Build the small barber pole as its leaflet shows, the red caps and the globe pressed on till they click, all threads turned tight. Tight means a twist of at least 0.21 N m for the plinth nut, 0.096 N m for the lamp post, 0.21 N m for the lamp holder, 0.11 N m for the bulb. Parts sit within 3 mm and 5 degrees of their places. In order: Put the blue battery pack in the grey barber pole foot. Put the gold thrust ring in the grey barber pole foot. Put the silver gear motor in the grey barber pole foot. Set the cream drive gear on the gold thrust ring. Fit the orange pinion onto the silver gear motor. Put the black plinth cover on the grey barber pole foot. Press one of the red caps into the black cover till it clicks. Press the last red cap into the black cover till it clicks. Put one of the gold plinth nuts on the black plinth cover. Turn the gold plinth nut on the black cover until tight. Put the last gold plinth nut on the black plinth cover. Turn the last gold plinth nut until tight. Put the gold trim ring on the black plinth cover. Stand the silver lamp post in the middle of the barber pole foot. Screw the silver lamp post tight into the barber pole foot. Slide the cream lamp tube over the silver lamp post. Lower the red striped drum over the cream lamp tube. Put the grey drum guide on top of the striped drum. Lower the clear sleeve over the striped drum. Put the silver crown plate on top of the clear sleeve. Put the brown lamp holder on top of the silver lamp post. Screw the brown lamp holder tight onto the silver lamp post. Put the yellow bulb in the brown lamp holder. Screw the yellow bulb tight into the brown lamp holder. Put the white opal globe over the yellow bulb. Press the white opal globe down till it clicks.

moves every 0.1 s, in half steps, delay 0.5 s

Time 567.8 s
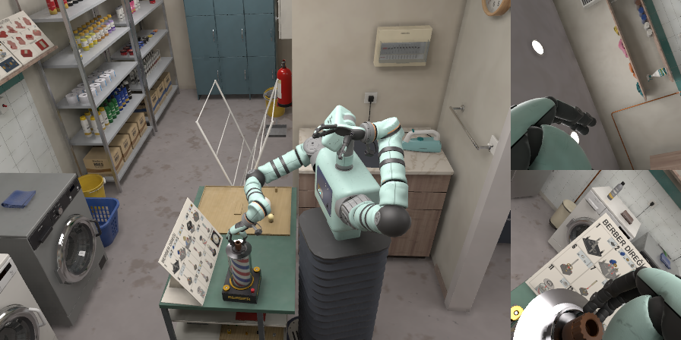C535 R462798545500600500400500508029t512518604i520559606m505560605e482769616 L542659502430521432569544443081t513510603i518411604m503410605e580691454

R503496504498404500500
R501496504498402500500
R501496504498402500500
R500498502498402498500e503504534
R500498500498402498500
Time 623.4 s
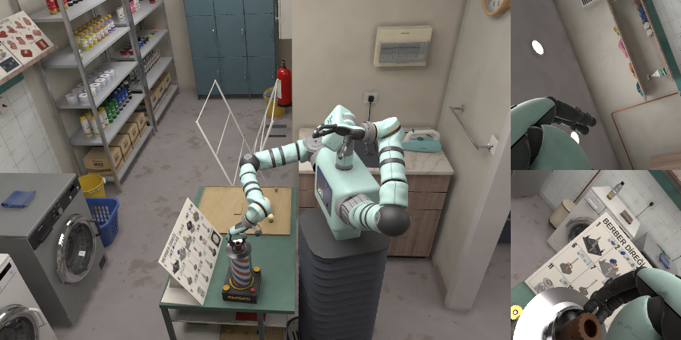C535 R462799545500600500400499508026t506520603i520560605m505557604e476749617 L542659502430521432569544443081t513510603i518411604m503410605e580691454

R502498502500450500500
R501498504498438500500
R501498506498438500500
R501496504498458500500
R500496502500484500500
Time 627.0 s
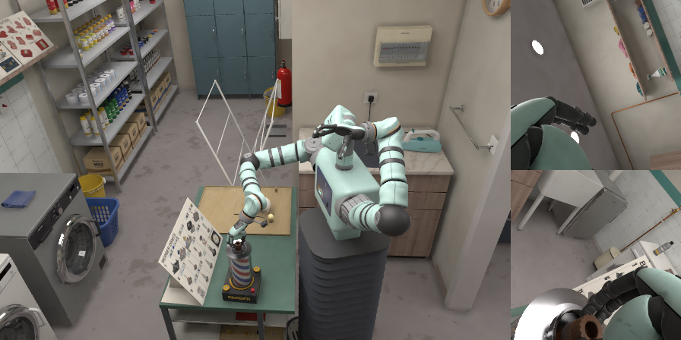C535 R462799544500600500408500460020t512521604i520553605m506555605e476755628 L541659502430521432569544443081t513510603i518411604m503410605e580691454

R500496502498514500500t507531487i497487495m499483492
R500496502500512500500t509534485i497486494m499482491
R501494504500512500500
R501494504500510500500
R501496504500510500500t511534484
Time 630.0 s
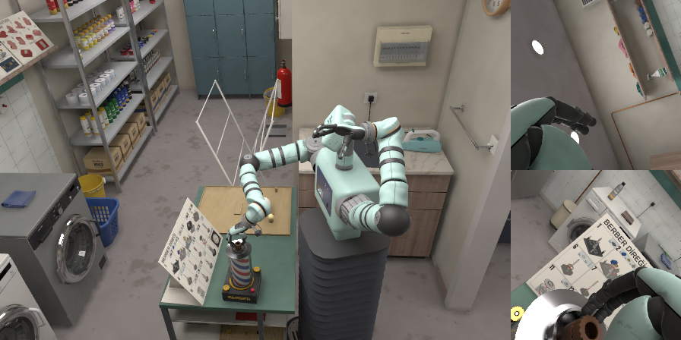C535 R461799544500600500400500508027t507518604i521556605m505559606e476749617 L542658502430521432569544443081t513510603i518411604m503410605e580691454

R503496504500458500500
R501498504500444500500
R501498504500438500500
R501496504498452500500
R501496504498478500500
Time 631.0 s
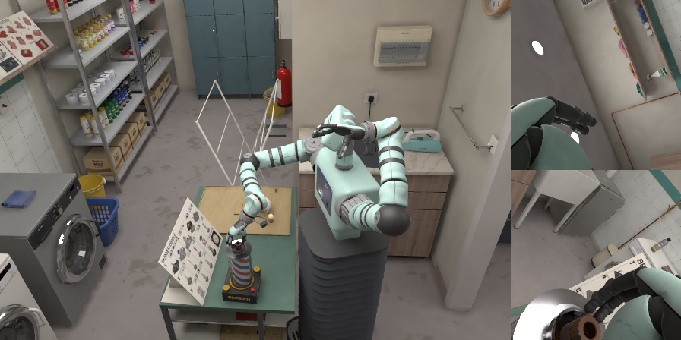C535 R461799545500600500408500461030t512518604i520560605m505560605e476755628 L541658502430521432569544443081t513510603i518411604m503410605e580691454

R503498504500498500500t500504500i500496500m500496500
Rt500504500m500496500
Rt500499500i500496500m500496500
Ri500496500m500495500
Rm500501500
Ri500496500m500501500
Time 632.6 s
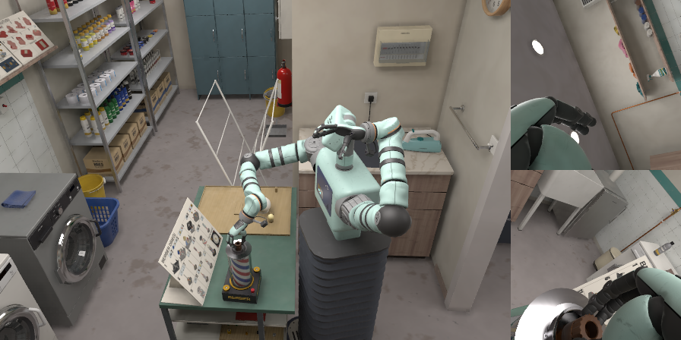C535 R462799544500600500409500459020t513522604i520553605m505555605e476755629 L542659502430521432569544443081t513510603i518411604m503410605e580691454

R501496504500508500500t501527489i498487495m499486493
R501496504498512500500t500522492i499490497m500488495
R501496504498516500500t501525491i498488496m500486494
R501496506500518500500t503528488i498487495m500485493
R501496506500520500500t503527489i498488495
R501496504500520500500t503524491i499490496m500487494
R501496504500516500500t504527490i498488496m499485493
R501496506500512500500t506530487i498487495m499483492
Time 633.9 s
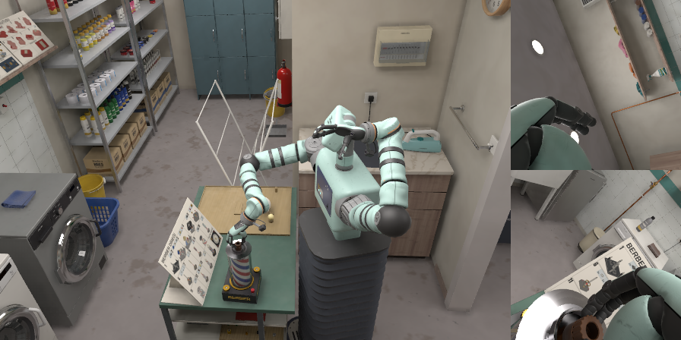C535 R462799544500600500402500480019t510522604i520552604m506555605e476754624 L542659501430521432569544443081t513510603i518411604m503410605e580691454

R501496504500510500500
R501496504500510500500
R501496504500508500500
R501496504500508500500
R501496504500510500500t510531486i496486494m502483492
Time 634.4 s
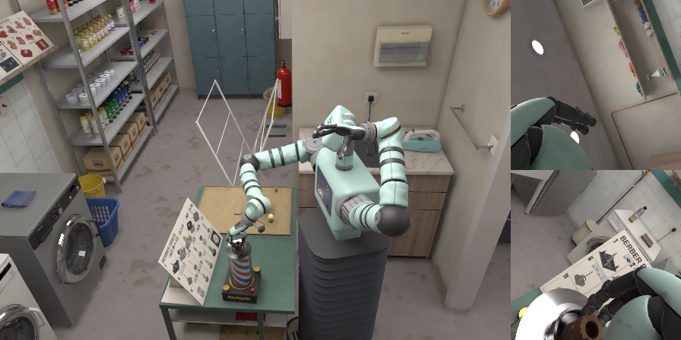C535 R462799544500600500401500488018t510522604i521552604m503554605e476753622 L542658502430521432569544443081t513510603i518411604m503410605e580691455

R501496506500510500500
R501496506500508500500
R503496504500508500500
R503496504500510500500
R503496504500510500500
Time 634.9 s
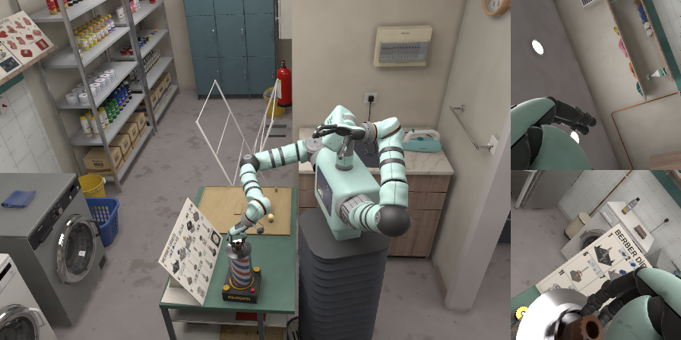C535 R462799544500600500400500495018t508523603i521552604m502554605e476752620 L542659502430521432569544443081t513510603i518411604m503410605e580691454

R503496504500508500500t512532486
R503496505500506500500
hold
hold
Rt514532485
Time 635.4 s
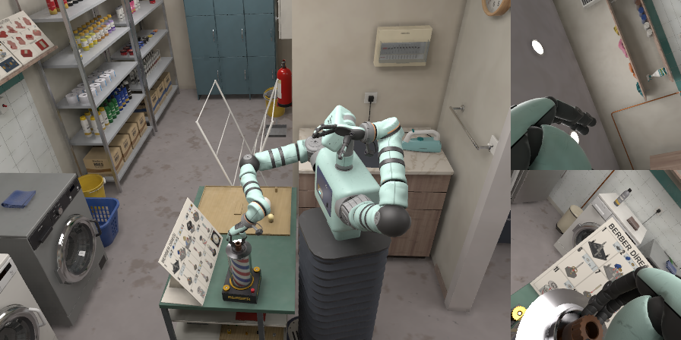C535 R462799544500600500400500503019t508522603i519552604m505555605e476750618 L541659502430521432569544443081t513510603i518411604m503410605e580691454

Rt511525491i498489496m500486494
Rt504509498i499496499m500495498
R503496504t499500500i500501500m500501500
Rt500499500i500501500m499501500
Rt500498500i500502500m499501500
Rt501498500i500502500m500502500
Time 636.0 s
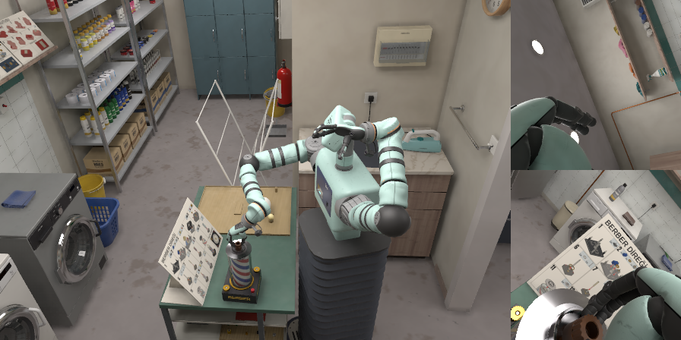C535 R462799544500600500400500507019t508522603i519552604m505555605e476749618 L541659502430521432569544443081t513510603i518411604m503410605e580691455

Rt502494500i499505500m500505500
Rt503490500i500513500m500511499
Rt504492501i500514501m500509500
Ri500508501
Rt503498500i500502500
Rt502500500
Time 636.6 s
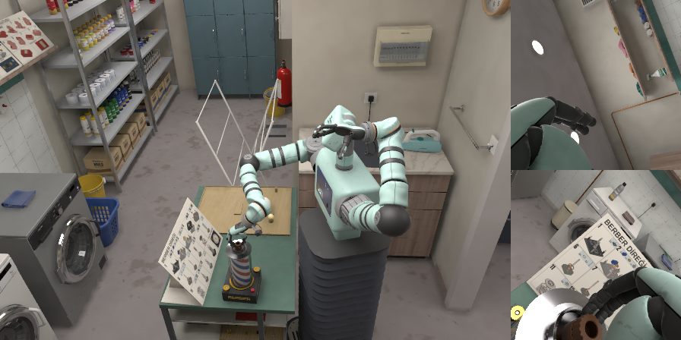C535 R462799544500600500400500507024t507520604i520556605m505558605e476749617 L542658502430521432569544443081t513510603i518411604m503410605e580691454

hold
hold
hold
hold
R501494504
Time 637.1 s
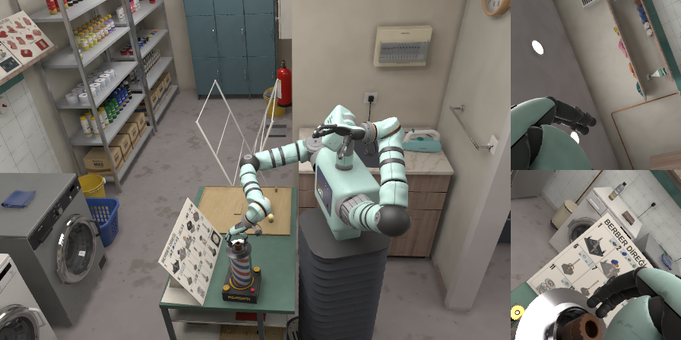C535 R462799544500600500400500507044t512511604i520568605m505567605e476749617 L541659502430521432569544443081t513510603i518411604m503410605e580691454

R501486504
R503478504
R503476504
R503478504
R500484502
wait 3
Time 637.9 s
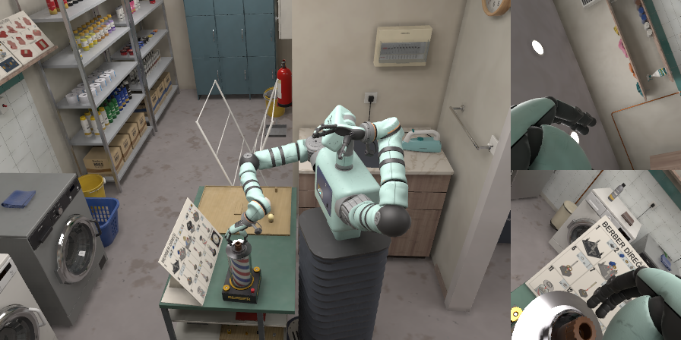C535 R462796544500600500400500507044t513511604i520568605m505568605e476748617 L541659502430521432569544443081t513510603i518411604m503410605e580691454

hold
hold
R503498505
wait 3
Re502528502
Re508562498
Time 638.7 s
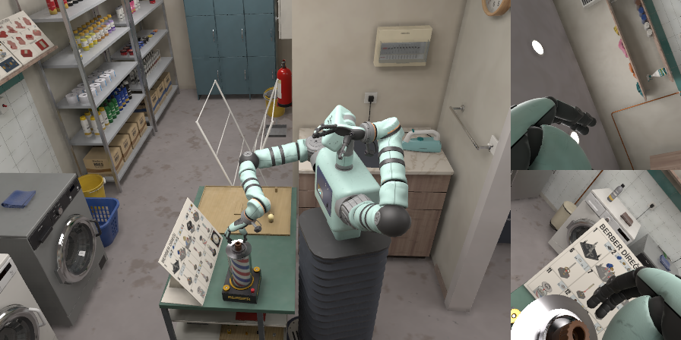C535 R462794544500600500400500507044t513511604i520568605m505568605e476746617 L541659502430521432569544443081t513510603i518411604m503410605e580691454

Re514580497
R502498502e521586492
Re528586486
Re524564489
R503498504
hold
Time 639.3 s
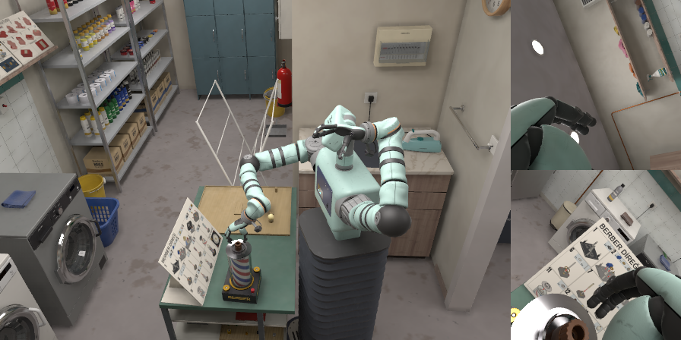C535 R462794545500600500400500507044t513511604i520568605m505568605e477752618 L542659502430521432569544443081t513510603i518411604m503410605e580691454

hold
R501484504500496500500e493484506
R502474512500490500500e489480517
R507480535500482500500e493500544
R515494562500472500500e503526571
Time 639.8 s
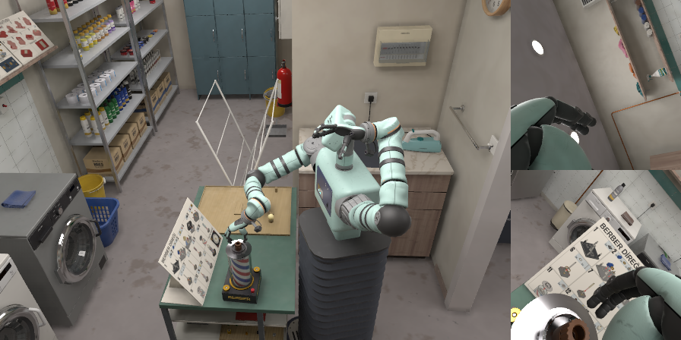C535 R462794545500600500400500507044t513511604i520568605m505568605e482769615 L542659502430521432569544443081t513510603i518411604m503410605e580691454

R520512586500468500500e516548597
R521528602500468500500
R522536606500466500500
R522538606502466500500
R524540603502466500500
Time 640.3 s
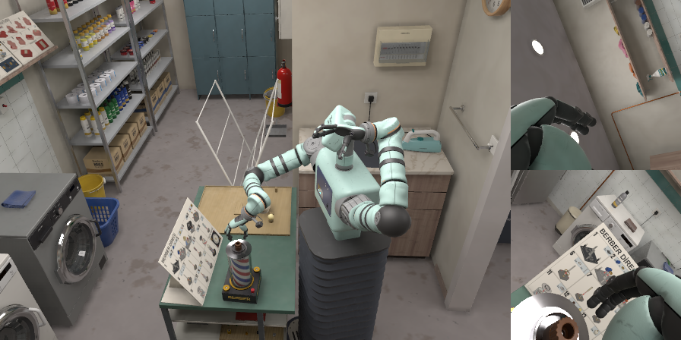C535 R462791548500600500400500500044t513511604i520568605m505568605e480768620 L541659501430521432569544443081t513510603i518411604m503410605e580691454

R525540601500466500500
R527542599500466500500e593512622
R528546596502468500500e599498612
R530548596502468500500e604480605
R532548593500468500500e604464595
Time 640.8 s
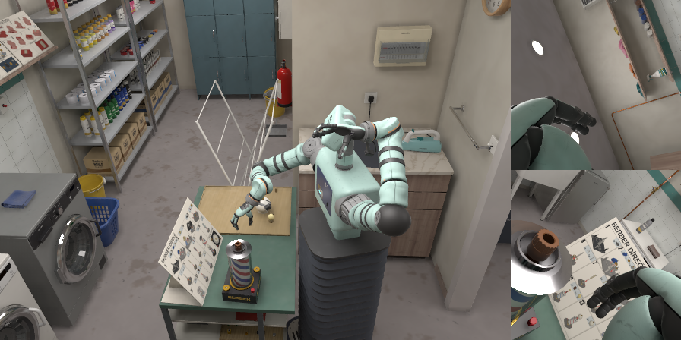C535 R468799574500600500405499468044t513511604i520568605m505568605e490781651 L541658502430521432569544443081t513510603i518411604m503410605e580691454

R531552591500468500500e599450581
R533554589500470498500e590440567
R535556587500470500500e579434553
R536558582500468500500e560430541
R536558582502468500500e541432528
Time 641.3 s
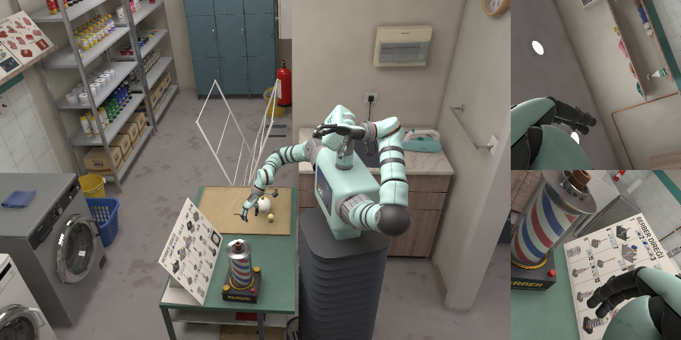C535 R475811601499600500420499440044t513511604i520568605m505568605e516782684 L542658502430521432569544443081t513510603i518411604m503410605e580691454

R536558582502470500500
R536558582500470500500
R534558585500470500500e518470508
R531554581500470500500e529504504
R529548570500474500500e535524501
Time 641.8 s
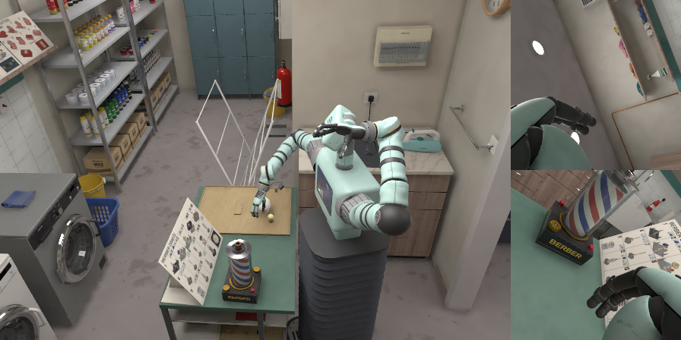C535 R485827625500600500441499419044t513511604i520568605m505568605e539765702 L542658503430521432569544443081t513510603i518411604m503410605e580691454

R521536543502482500500e526528499
R510526520502490500500e514524497
R503512505
hold
hold
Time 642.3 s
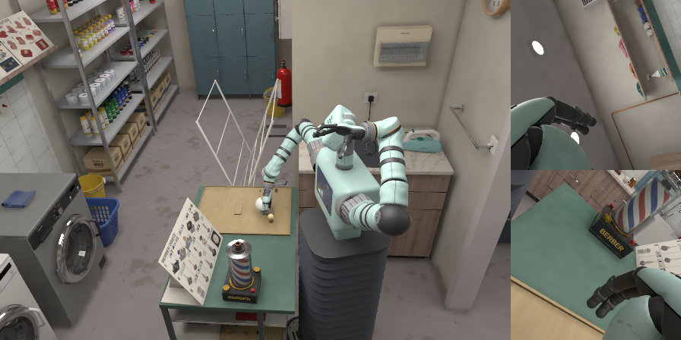C535 R494844649500600499466499406044t513511604i520568605m505568605e546755705 L542658502430521432569544443081t513510603i518411604m503410605e580691454

R500498498
R500500498
R499508496
R499518494
R499528494
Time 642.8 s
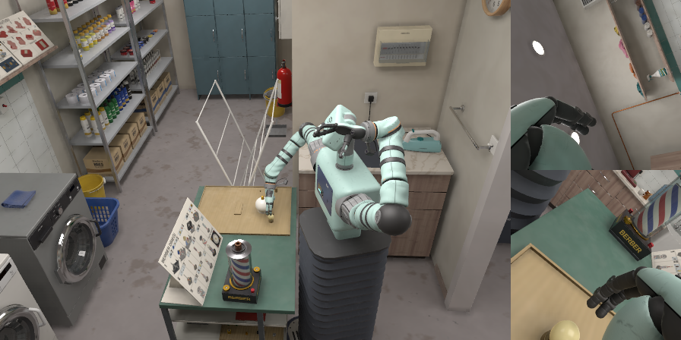C535 R497850655500600500474500403044t513511604i520568605m505568605e550760705 L542658503430521432569544443081t513510603i518411604m503410605e580691454

R499534496
R500530498
R500522498
R500510500
R500502500
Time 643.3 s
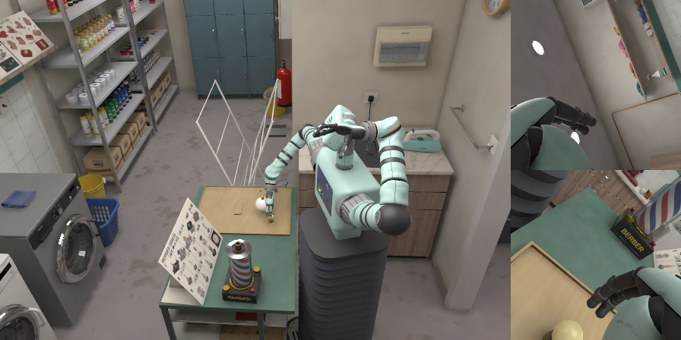C535 R497852654500600500474500403044t513511604i520568605m505568605e550763704 L542658503430521432569544443081t513510603i518411604m503410605e580691454

hold
hold
hold
hold
R497496496
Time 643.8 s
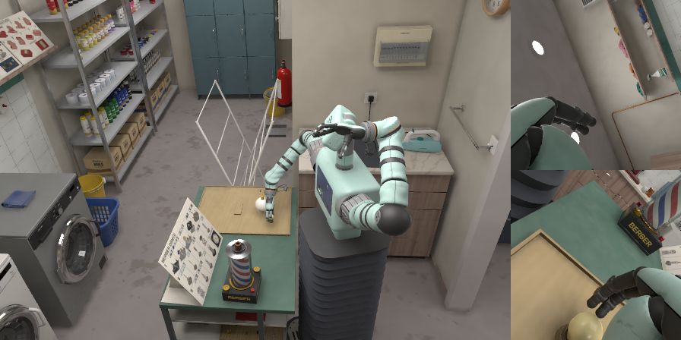C535 R497860654500600500474500403044t513511604i520568605m505568605e550770702 L542658503430521432569544443081t513510603i518411604m503410605e580691454

hold
R497498496
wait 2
Rt500502500i500498500m500498500
Rt500505500i500495500m500495500
hold
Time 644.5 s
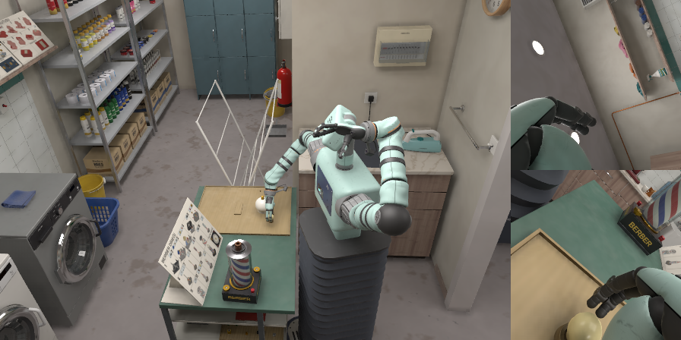C535 R497860654500600500474500403044t513511604i520568605m505568605e550770702 L542658503430521432569544443081t513510603i518411604m503410605e580691454

Rt500505500i500495500m500495500
Rt500504500i500495500m500495500
Rt500504500m500495500
Rt500504500i500495500m500495500
Rt500504500i500495500m500495500
Rt500499500i500498500m500497500
Rt500506499m500498499
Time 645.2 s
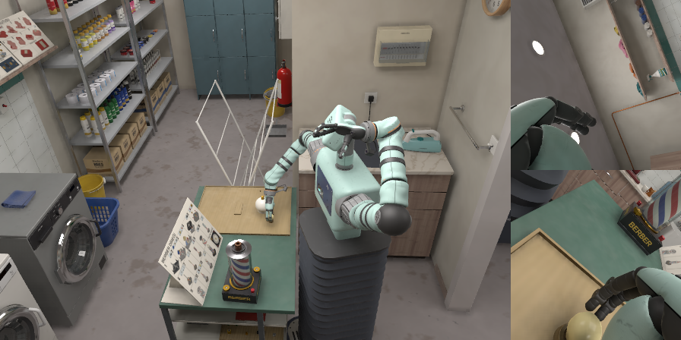C535 R497860654500600500474500403035t513515604i520563605m505563605e550770702 L542658503430521432569544443081t513510603i518411604m503410605e580691454

Rt501513497i499496499m500496498
Rt502518495i499494498m500494497
R500496500t501516496i499493498m500493497
R500484500t501516496i499491498m500492497
R499472496
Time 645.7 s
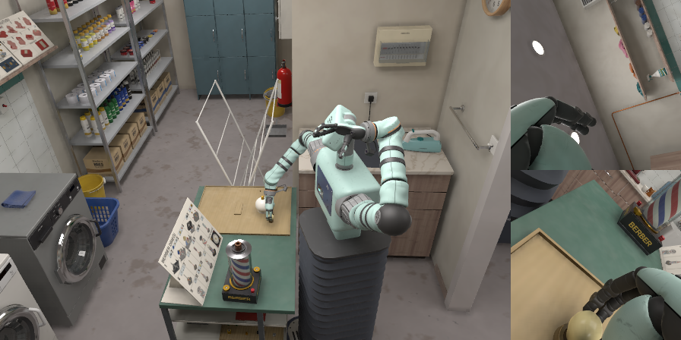C535 R497860654500600500474500403027t513517605i520558606m505557606e550770702 L542658503430521432569544443081t513510603i518411604m503410605e580691454

R499458474500498500500
R496448450
R493442430500498500500
R492436414500496500500
R491434408500496500500
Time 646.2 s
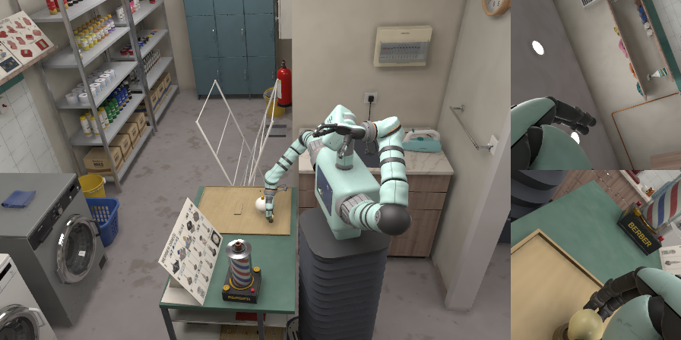C535 R497859654500600500474500403025t513520604i520558605m505557605e550769702 L542658503430521432569544443081t513510603i518411604m503410605e580691454

R491434408500496500500
R491436408498496498500
R493436407498496498500
R491434408
R487436411498498500500
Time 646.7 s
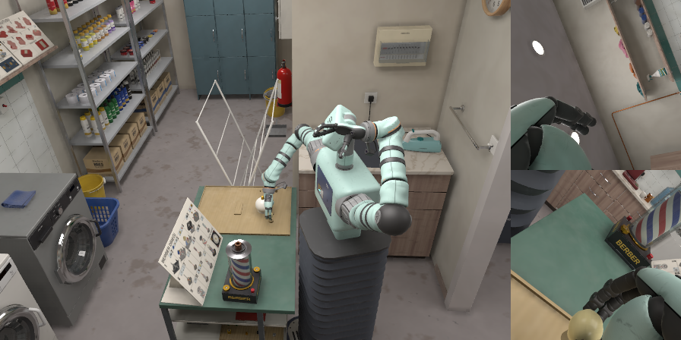C535 R496845639499600501476500403025t513520604i520558605m505557605e543761704 L542658503430521432569544443081t513510603i518411604m503410605e580691454

R483436410498496500500
R479436408500496498500
R477436411500496498500
R473436412498496500500
R467436413498496500500e416506422
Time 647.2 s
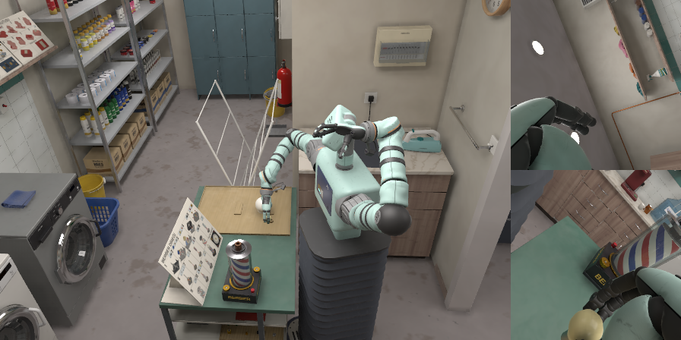C535 R493828614499600501480501402025t513520604i520558605m505557605e530767699 L542658503430521432569544443081t513510603i518411604m503410605e580691454

R464438416500496500500
R462438416500496500500
R458440419498496500500
R455440420
R453440420498496502500
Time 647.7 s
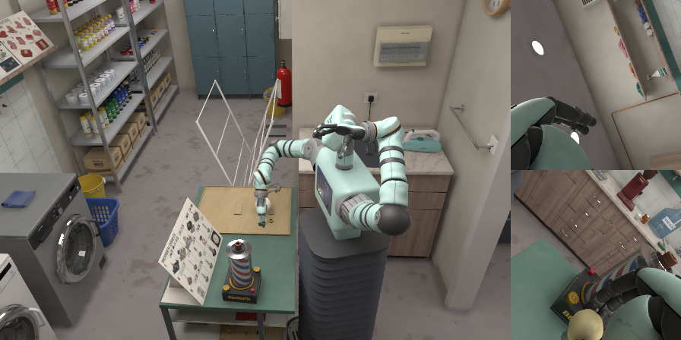C535 R487811590500600500483500401025t513520604i520558605m505557605e507773683 L542658502430521432569544443081t513510603i518411604m503410605e580691454

R451440420
R451444424498496500500
R457464429498496500500
R461488439
R476508464498498502500
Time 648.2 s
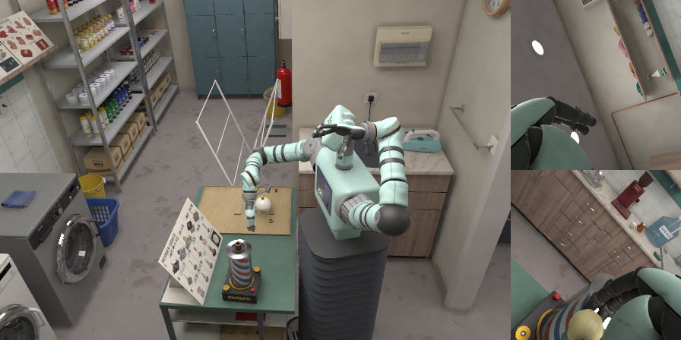C535 R475795566500600501487501401025t513520604i520558605m505557605e486767660 L542658502430521432569544443081t513510603i518411604m503410605e580691454

R492522489e505526487
R498518502
hold
hold
R503498504498500500500
